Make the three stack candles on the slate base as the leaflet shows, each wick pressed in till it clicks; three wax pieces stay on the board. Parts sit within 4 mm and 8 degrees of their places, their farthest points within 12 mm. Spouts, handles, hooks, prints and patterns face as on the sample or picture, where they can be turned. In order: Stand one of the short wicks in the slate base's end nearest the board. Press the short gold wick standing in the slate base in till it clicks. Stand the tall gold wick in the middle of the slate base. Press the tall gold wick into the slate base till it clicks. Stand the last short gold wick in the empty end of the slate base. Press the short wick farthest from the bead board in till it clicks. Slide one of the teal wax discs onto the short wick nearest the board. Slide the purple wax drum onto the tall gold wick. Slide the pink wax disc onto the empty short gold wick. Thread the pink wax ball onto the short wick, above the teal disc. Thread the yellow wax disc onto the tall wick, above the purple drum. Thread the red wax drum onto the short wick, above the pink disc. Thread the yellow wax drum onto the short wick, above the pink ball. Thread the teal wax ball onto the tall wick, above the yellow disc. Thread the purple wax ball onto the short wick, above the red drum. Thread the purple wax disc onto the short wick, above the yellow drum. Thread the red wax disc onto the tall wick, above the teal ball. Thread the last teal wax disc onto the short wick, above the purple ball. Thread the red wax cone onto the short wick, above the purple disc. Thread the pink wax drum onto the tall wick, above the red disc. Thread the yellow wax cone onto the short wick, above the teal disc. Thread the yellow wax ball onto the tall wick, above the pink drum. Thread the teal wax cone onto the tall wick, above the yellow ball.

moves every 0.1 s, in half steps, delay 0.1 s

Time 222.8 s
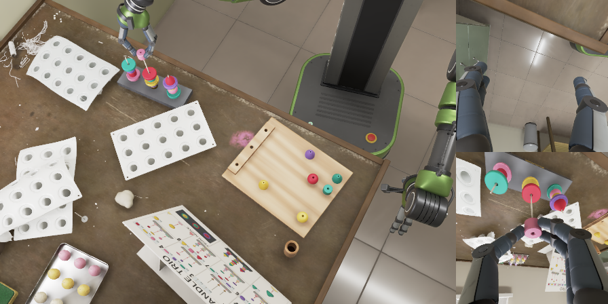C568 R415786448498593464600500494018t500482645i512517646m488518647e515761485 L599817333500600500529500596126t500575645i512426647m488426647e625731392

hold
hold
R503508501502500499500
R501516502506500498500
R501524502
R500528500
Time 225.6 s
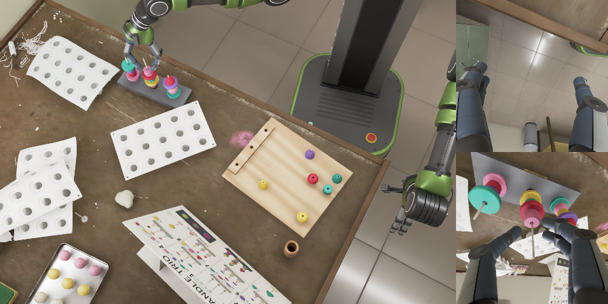C568 R416799447499594467600499494030t500476646i512523646m488523646e517761485 L599817333500600500529500596126t500575645i512426647m488426647e625731392

R545390456508500499500
R571432430510500498500
R588476413510500498500i500501500
R599512404510500498500
R601532402510500498500
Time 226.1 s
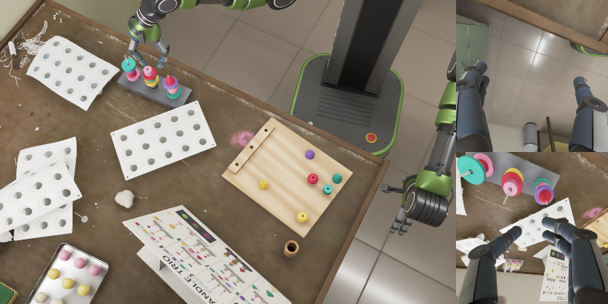C568 R428787434499596473600499494030t500476646i512523647m488523646e521762481 L599817333500600500529500596126t500575645i512426647m488426647e625731392

R602542401510500498500
R602548401510500498500t500499500m500501500
R602548399510500498500
R602548399511500500500
R600546400509500501500
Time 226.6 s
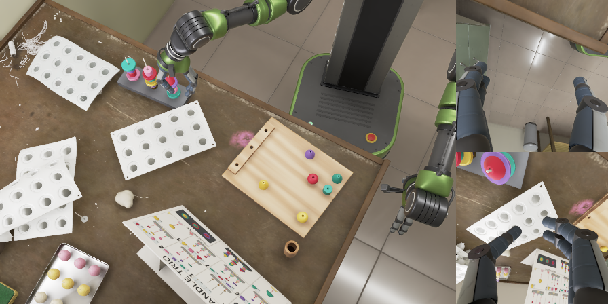C568 R448797415500598480600499494032t500475646i512524647m488524646e530764478 L599817333500600500529500596126t500575645i512426647m488426647e625731392

R600548400509498501500
R602548399508498499500
R602548399510500498500
R602546399510500498500
R600546400510500498500t500499500i500501500
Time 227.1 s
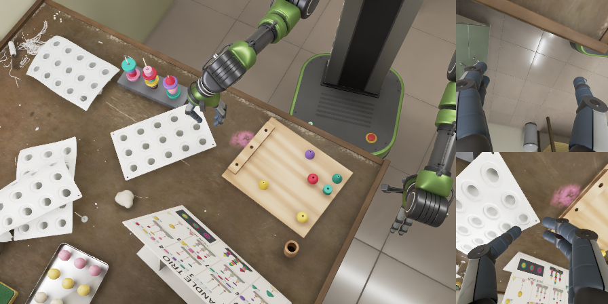C568 R466806397500599487600499494032t500475646i512524647m488524646e533764474 L599817333500600500529500596126t500575645i512426647m488426647e625731392

R601548402510500498500
R601548402508500499500
R601548402508500499500
R602546401508500499500m500501500
R601546402510500498500
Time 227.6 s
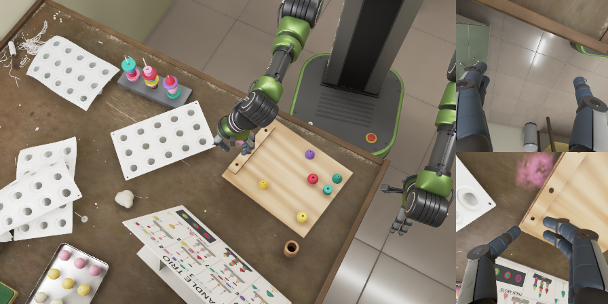C568 R488816375501600494600499494033t500474646i512525647m488524646e535760459 L599817333500600500529500596126t500575645i512426647m488426647e625731392

R596544406508500499500
R580536420508500499500
R562526441
R540514465
hold
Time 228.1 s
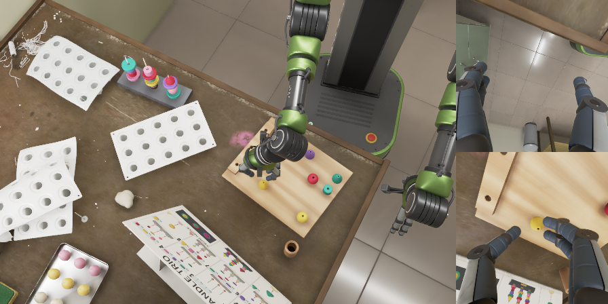C568 R503824360501600500600499494034t500474646i512525647m488525646e537752443 L599817333500600500529500596126t500575645i512426647m488426647e625731392

hold
hold
R501500502
hold
R500502500
R499512496
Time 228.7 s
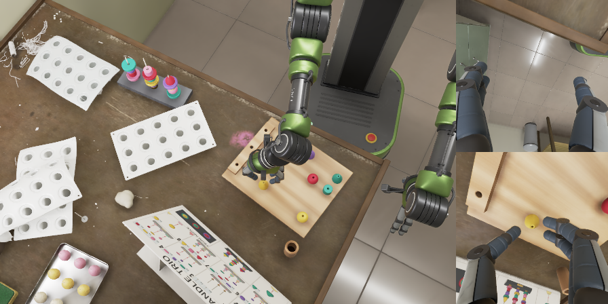C568 R504824359501600499600499494034t500474646i512525647m488525646e537752442 L599817333500600500529500596126t500575645i512426647m488426647e625731392

R497524493502498499500
R499536492
R500544494
R500544496
R500540500
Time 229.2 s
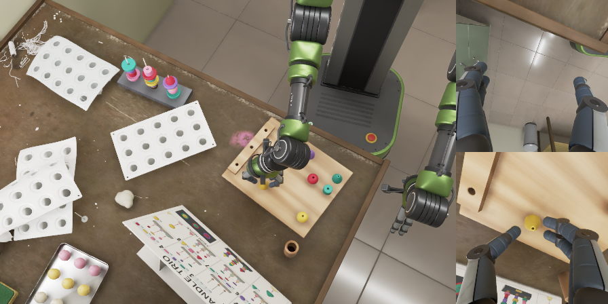C568 R504830358502600500600498494034t500474646i512525647m488525646e536748437 L599817333500600500529500596126t500575645i512426647m488426647e625731392

R501526502
hold
hold
Rt500505500i500496500m500496500
Ri500495500m500495500
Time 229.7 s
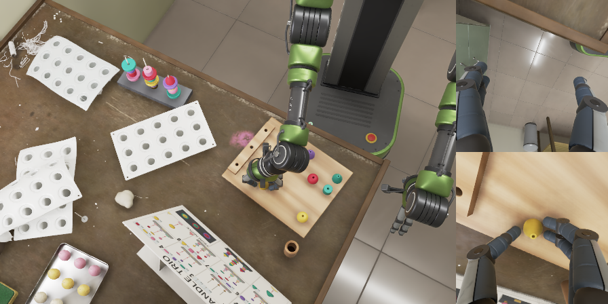C568 R504835357502600500600498494033t500474646i512525647m488525646e536747436 L599817333500600500529500596126t500575645i512426647m488426647e625731392

Rt500505500i500495500
Rt500505500i500495500m500495500
Rt500505500i500496500m500495500
Rt500504498i500498499m500498499
R501498504t500506498i500497499m500497499
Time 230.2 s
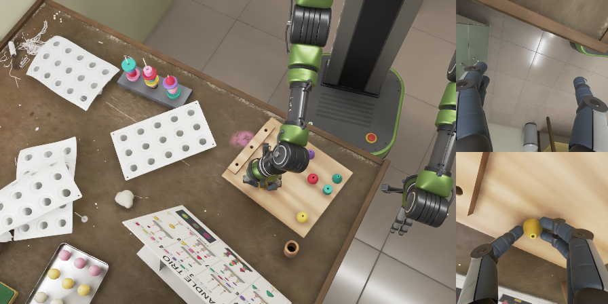C568 R504835357501600500600499494023t500479646i512519647m488519647e536747436 L599817333500600500529500596126t500575645i512426647m488426647e625731392

R501480504
R501456504t500506499i500495499m500496499
R503420512
R504392522
R506372530
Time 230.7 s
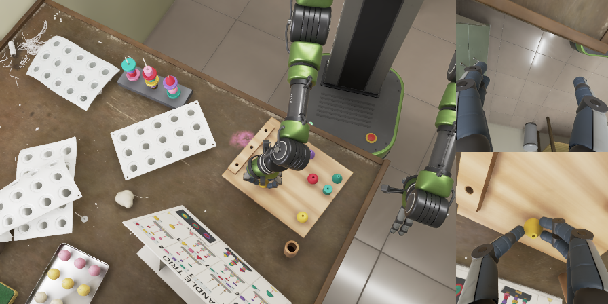C568 R504825358502600500600498495022t500480646i512519647m488519646e537751441 L599817333500600500529500596126t500575645i512426647m488426647e625731392

R505360535
R506354536
R504352537
R496356543
R482364552
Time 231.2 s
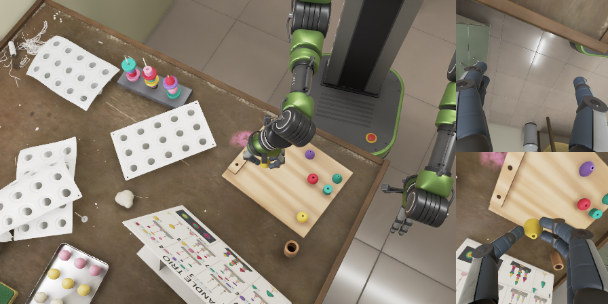C568 R504797365502600499600498495022t500480646i512519647m488519646e538755448 L599817333500600500529500596126t500575645i512426647m488426647e625731392

R457384569
R431410581
R410442592
R397470597
R389486599
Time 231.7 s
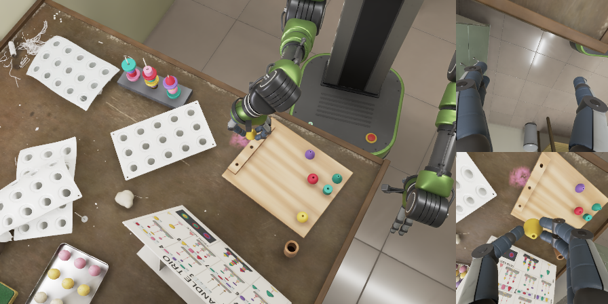C568 R493781378502600500600498495022t500480646i512519647m488519646e535757453 L599817333500600500529500596126t500575645i512426647m488426647e625731392

R387496599
R386496597
R387498599
R387498599
R387498599
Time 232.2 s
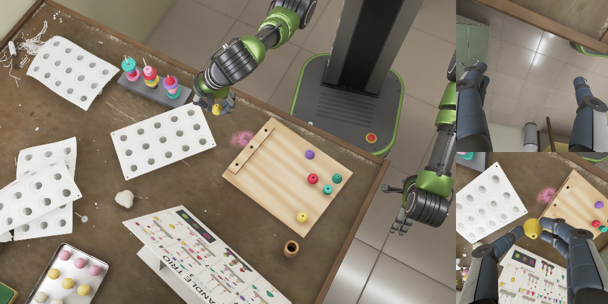C568 R470780397502600500600498495022t500480646i512519647m488519646e529760462 L599817333500600500529500596126t500575645i512426647m488426647e625731392

R385498600
R385498600
R386498597
R387498599
R387498599
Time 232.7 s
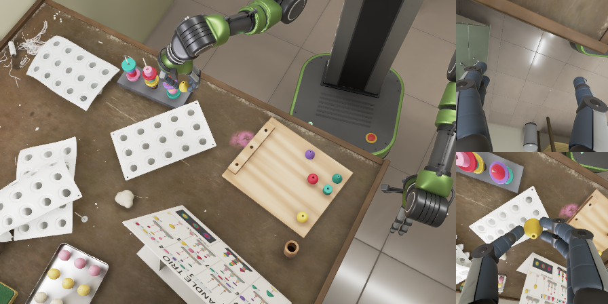C568 R445780418503600500600497495022t500480646i512519647m488519646e520760469 L599817333500600500529500596126t500575645i512426647m488426647e625731392

R387498599
R386498597
R387498599
R387498599
R389498599
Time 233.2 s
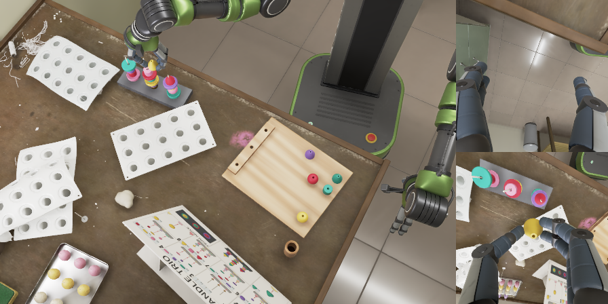C568 R421780437503600500600497495022t500480646i512519647m488519646e509756472 L599817333500600500529500596126t500575645i512426647m488426647e625731392

R390508596
R393524593
R409556580
R431582564
R458588541
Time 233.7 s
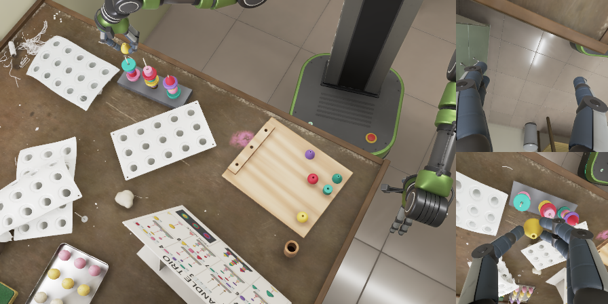C568 R401787453503600500600497495022t500480646i512519647m488519646e497751477 L599817333500600500529500596126t500575645i512426647m488426647e625731392

R481578523
R495550509
R501526504
hold
R503502501
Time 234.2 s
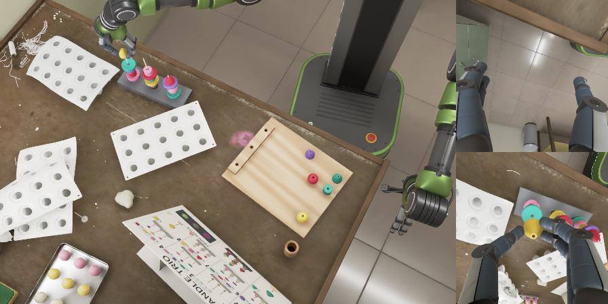C568 R398798456502600500600498495022t500480646i512519647m488519646e497751478 L599817333500600500529500596126t500575645i512426647m488426647e625731392

hold
hold
R503506501
R503514501
R503522501
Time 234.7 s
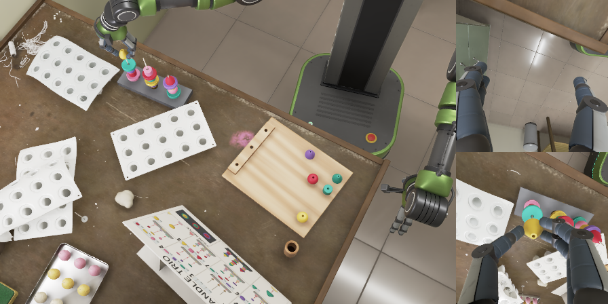C568 R398799456502600500600498495022t500480646i512519647m488519646e497751478 L599817333500600500529500596126t500575645i512426647m488426647e625731392

R501528502i500494498
R501536502
R503546501
R503546501
R503540501t500504499i500496499m500497499
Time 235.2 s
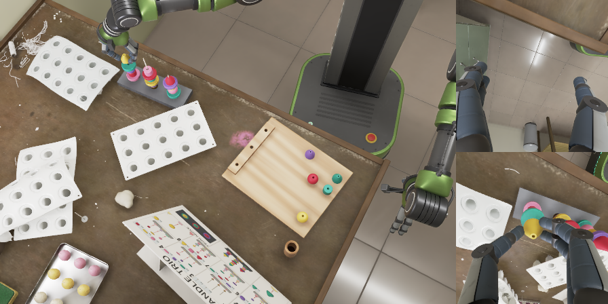C568 R398807456502600500600498495022t500480646i512519647m488519646e497751478 L599817333500600500529500596126t500575645i512426647m488426647e625731392

R503526501t500501500i500499500m500499500
Rt500499500i500501500m500501500
Rt500498500i500502500m500502500
Rt500497500i500503500m500504500
Rt500496500i500504500m500505500
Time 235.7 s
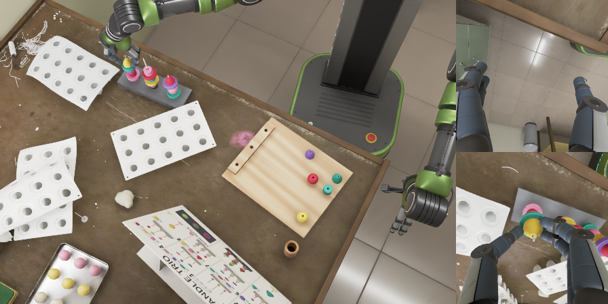C568 R398810456502600500600498495026t500478646i512521647m488521647e498751478 L599817333500600500529500596126t500575645i512426647m488426647e625731392

Rt500496500m500503500
hold
hold
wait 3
R503476501
R503450501
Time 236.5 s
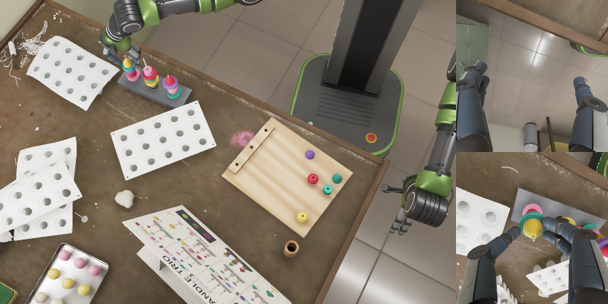C568 R398810456502600500600498495033t500474646i512524647m488524647e498751478 L599817333500600500529500596126t500575645i512426647m488426647e625731392

R504412500498498501500
R509386496
R528376478496494500500
R551386456493492499500
R576424433491490499500
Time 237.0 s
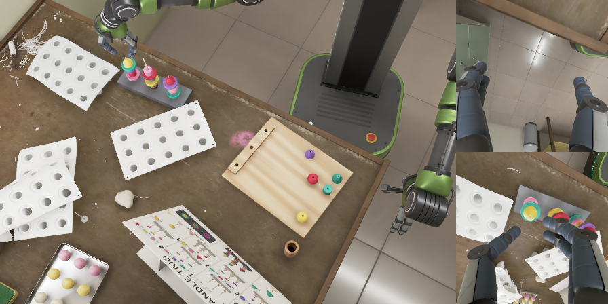C568 R401790453502600498600498497033t500474646i512524647m488524647e499752478 L599817333500600500529500596126t500575645i512426647m488426647e625731392

R595466415491490499500i500501500m500501500
R608500403491490499500
R611520400490492497500
R612528399490492497500
R612532399490492497500
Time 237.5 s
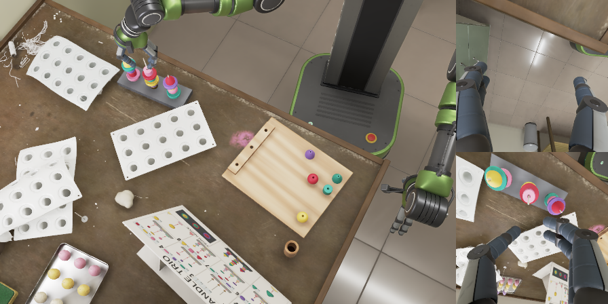C568 R420789434502600492600498503034t500474646i512525647m488525647e511758475 L599817333500600500529500596126t500575645i512426647m488426647e625731392

R612532399491490499500
R612532399491490499500
R612532399491490499500
R611534400490490497500
R611532400490490497500
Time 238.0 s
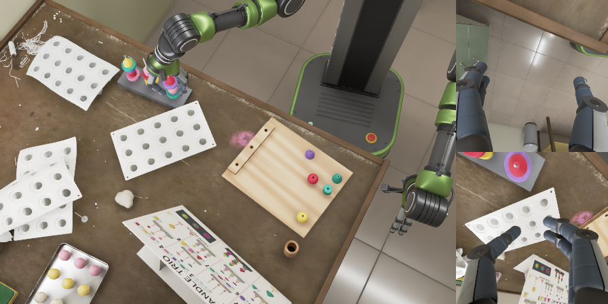C568 R440795416503599488600498509034t500474646i512525647m488525647e522762475 L599817333500600500529500596126t500575645i512426647m488426647e625731392

R612534399490490497500
R612532399491492499500
R612534399491492499500t500499500i500501500m500501500
R611532400491492499500
R611534400491490499500
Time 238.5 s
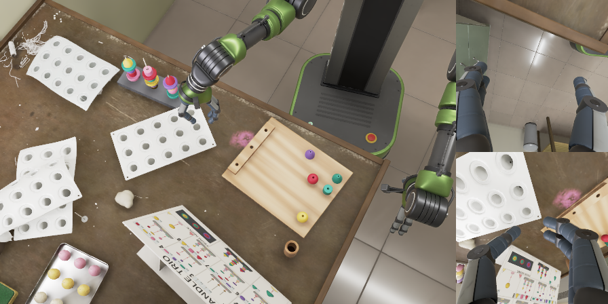C568 R465802394505598482599498516035t500473646i512526647m488525647e532764473 L599817333500600500529500596126t500575645i512426647m488426647e625731392

R611534400491490499500
R613534401490490497500
R612532399490490497500
R611532400490490497500
R611532400491490499500
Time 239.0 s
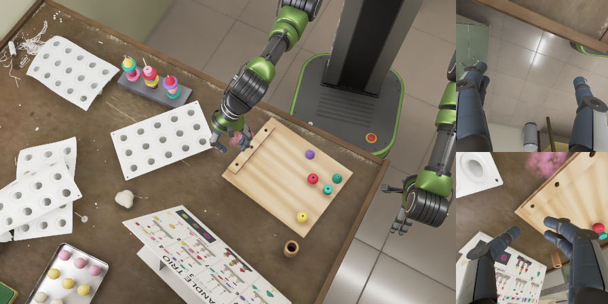C568 R487809374507597477597498523036t500473646i512526647m488526647e536763469 L599817333500600500529500596126t500575645i512426647m488426647e625731392

R611532400491492499500
R611532400491492499500
R611532400488490498500t500499500m500501500
R611532400490490497500
R611532400490490497500
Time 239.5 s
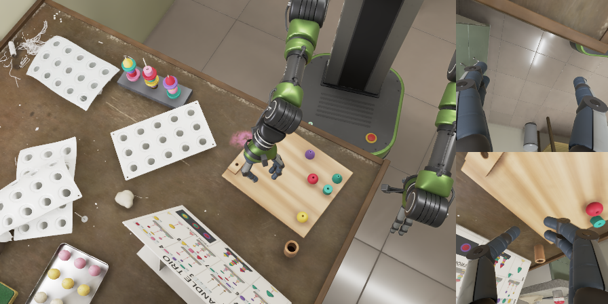C568 R508816353510595471596499529037t500472646i512526647m488526647e539760459 L599817333500600500529500596126t500575645i512426647m488426647e625731392

R611532400491490499500
R607530406491492499500
R589526421491492499500
R571518439
R543510463
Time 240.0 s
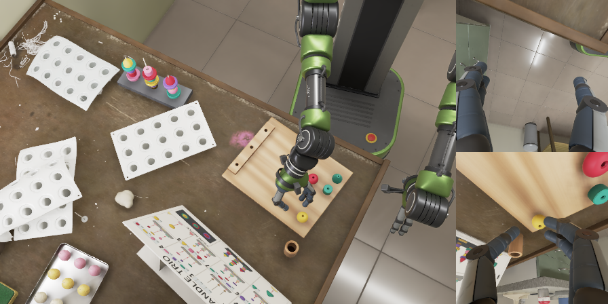C568 R527822337512594467594500534037t500472646i512526647m488527647e543755447 L599817333500600500529500596126t500575645i512426647m488426647e625731392

hold
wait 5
R499498503
hold
hold
R500512500
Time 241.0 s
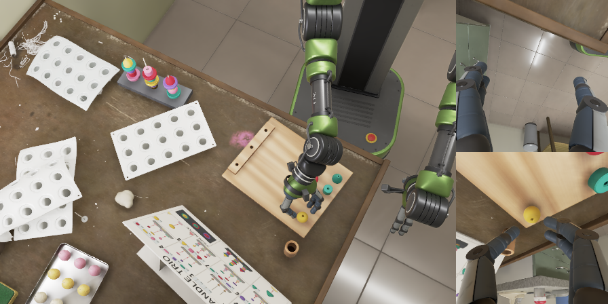C568 R531823333512593466594500535037t500472646i512526647m488527647e545753443 L599817333500600500529500596126t500575645i512426647m488426647e625731392

R500524496500498500500
R502536495
R502542495
R502544499
R500538500
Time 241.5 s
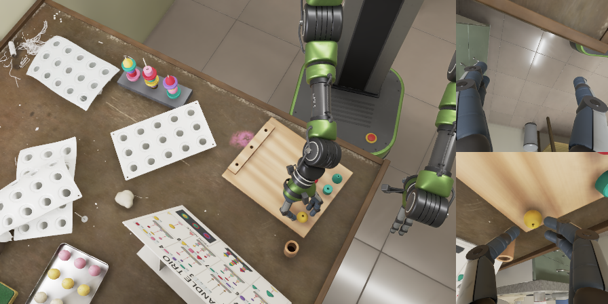C568 R531829332513593467594500535037t500472646i512526647m488527647e544750439 L599817333500600500529500596126t500575645i512426647m488426647e625731392

R501524502
hold
hold
Rt500506500i500495500m500495500
R499498503i500494500m500489500
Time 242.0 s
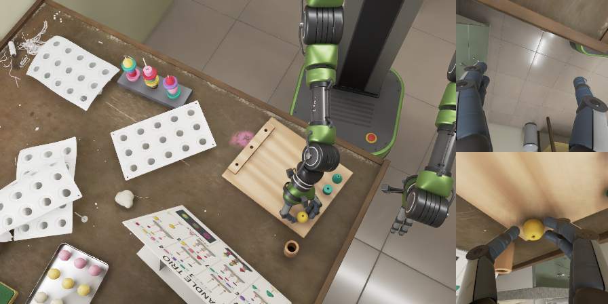C568 R531833332513593467594500535037t500472646i512526647m488527647e544749437 L599817333500600500529500596126t500575645i512426647m488426647e625731392

Rt500506500i500494500m500495500
Rt500507500i500494500m500494500
Rt500504498i500498499m500498499
Rt500507497i500496498m500495498
R501496502i500495498m500494498
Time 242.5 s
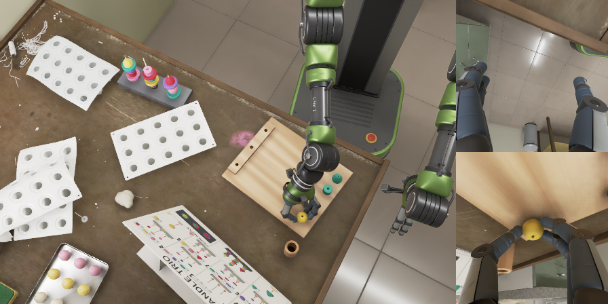C568 R531833332513593467593500535026t500478646i512521647m488521647e544749437 L599817333500600500529500596126t500575645i512426647m488426647e625731392

R501478502
R497458508
R473446530500504500500
R448444558500506500500
R423448583500508500500
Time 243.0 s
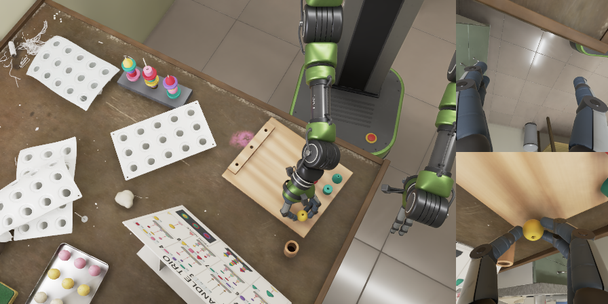C568 R529828334512593466594500535025t500479645i512521647m488521647e543753444 L599817333500600500529500596126t500575645i512426647m488426647e625731392

R409452597500510500500t500507498i500494498m500494498
R402456604500510500500t500508498m500493498
R401458607500510500500i500493498m500492498
R401460607500510500500
R401460607500510500500t500508497
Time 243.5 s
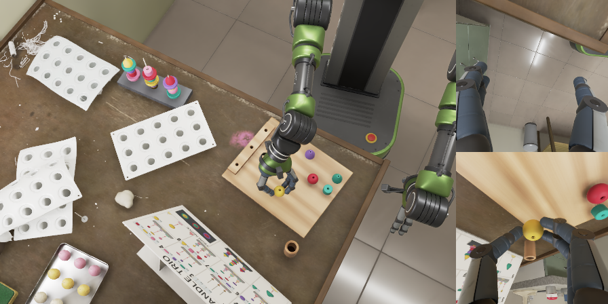C568 R510819352510593466596500528025t500479645i512520647m488521647e540762463 L599817333500600500529500596126t500575645i512426647m488426647e625731392

R401462607500510500500t500509497
R401460607500510500500
R401462607500512500500
R400460605500512500500t500507498i500494499m500493498
R400462605501512502500i500495499m500494498
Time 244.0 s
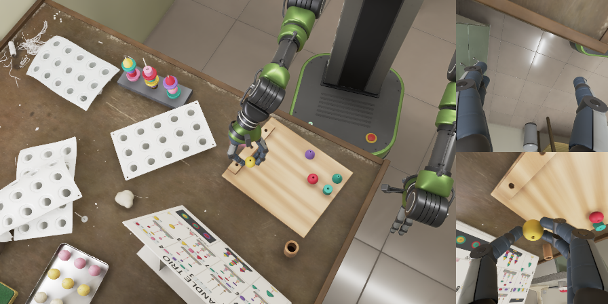C568 R490811373508593465598499521024t500479645i512520647m488521647e539765476 L599817333500600500529500596126t500575645i512426647m488426647e625731392

R400460605501510502500i500494498m500493498
R401460607501510502500i500495498m500494498
R401460607500510500500t500506498
R401460607500510500500
R400460605500510500500i500496499
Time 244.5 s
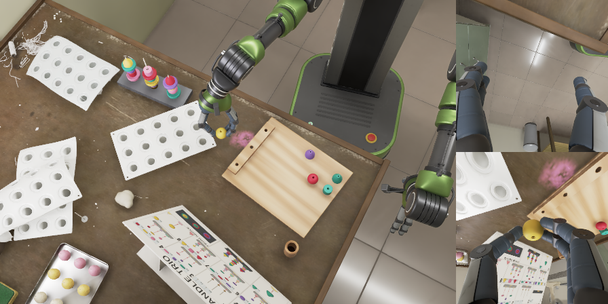C568 R469804393506593464599500514025t500478645i512520646m488521647e538766482 L599817333500600500529500596126t500575645i512426647m488426647e625731392

R400460605501510502500
R400460605501512502500
R401460607501512502500
R401460607501512502500
R402460606501510502500
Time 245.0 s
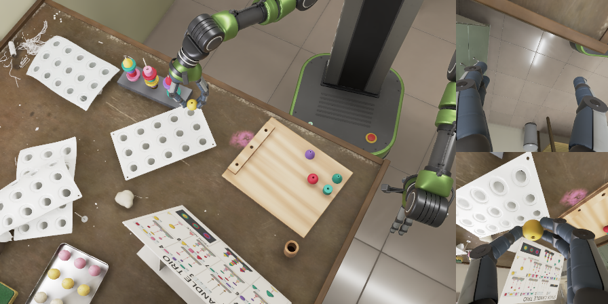C568 R449796413503593464600500507025t500478645i512520647m488520647e533765483 L599817333500600500529500596126t500575645i512426647m488426647e625731392

R401460607501510502500
R402460606500510500500
R402460606500512500500
R402462604500512500500
R406468600502510499500
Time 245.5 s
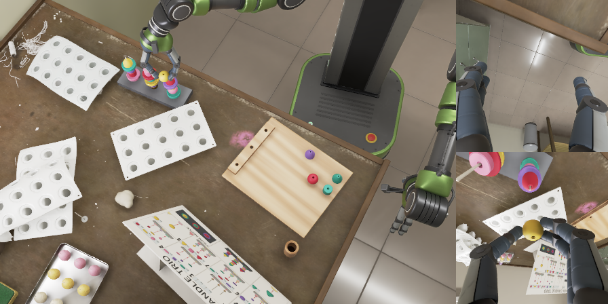C568 R429789434500593463600500500025t500478645i512520647m488520647e522763483 L599817333500600500529500596126t500575645i512426647m488426647e625731392

R422480585501508502500
R442494564501506502500
R466500539
R485500521
hold
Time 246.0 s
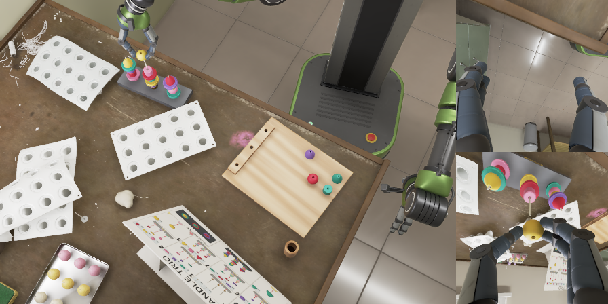C568 R415786447498593464600500495025t500478645i512520647m488520647e514760485 L599817333500600500529500596126t500575645i512426647m488426647e625731392

hold
R503498501500502500500
R503498501
hold
hold
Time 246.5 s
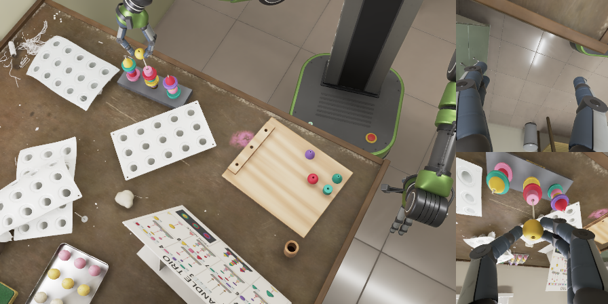C568 R414786448498593464600500494025t500478645i512520647m488520647e514760485 L599817333500600500529500596126t500575645i512426647m488426647e625731392

hold
hold
hold
R504496500
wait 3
R505506502
R507514501
R507522501
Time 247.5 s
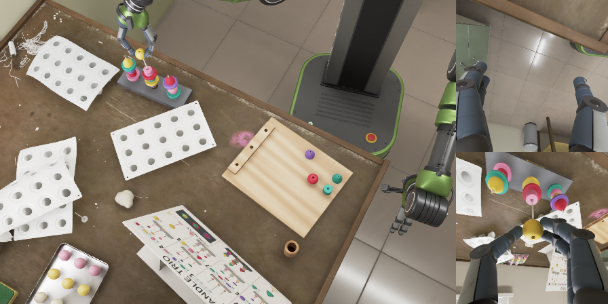C568 R415787448498593464600500494025t500478645i512520647m488520647e514761485 L599817333500600500529500596126t500575645i512426647m488426647e625731392

R506526500
R504532500
R503540501
R503554501
R503566501
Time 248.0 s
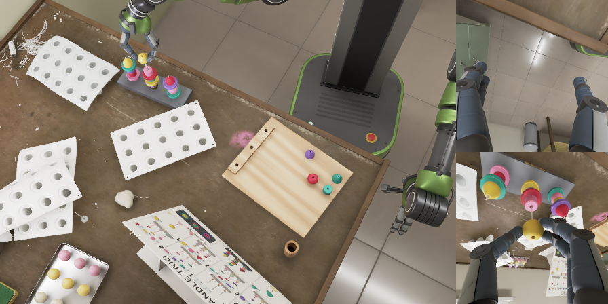C568 R415794448498593464600500494025t500478645i512520647m488520647e516761485 L599817333500600500529500596126t500575645i512426647m488426647e625731392

R503562501
R503548501t500504499i500497499m500495498
R503528501t500501500i500499500m500498500
Rt500499500i500501500m500501500
Rt500498500i500502500m500502500
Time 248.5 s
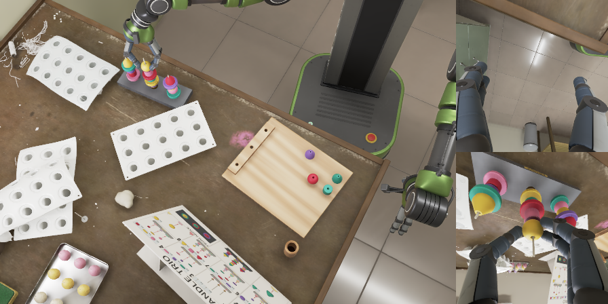C568 R415804448498593464600500494027t500477646i512521647m488521647e518762486 L599817333500600500529500596126t500575645i512426647m488426647e625731392

Rt500497500i500504500m500504500
Rt500496500i500505500m500504500
Rt500497500m500504500
hold
hold
hold
